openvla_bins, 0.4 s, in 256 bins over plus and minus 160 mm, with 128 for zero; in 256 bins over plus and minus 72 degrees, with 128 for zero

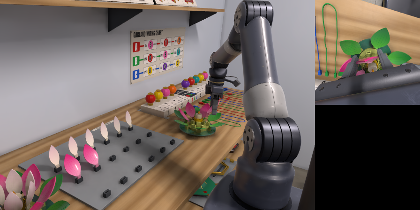R 252 21 1191, -5 94 34, -6 33 -94, 51. Base. Camera 525, 4 -94 -34

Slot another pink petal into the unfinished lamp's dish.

129 138 132 128 129 128 107 128 128 128
